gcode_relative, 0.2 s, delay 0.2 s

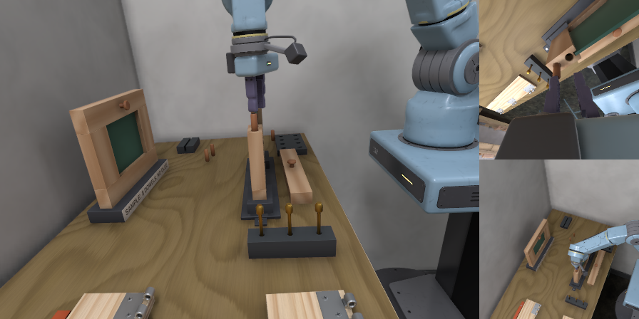R 503 178 226, 0 1 -100, -43 -90 -1, 21. Base. Camera 487 703 328, 10 -92 -37, -99 -7 -9

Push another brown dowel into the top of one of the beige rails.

G91 G1 X-0.7 Y-0.2 Z-10.8
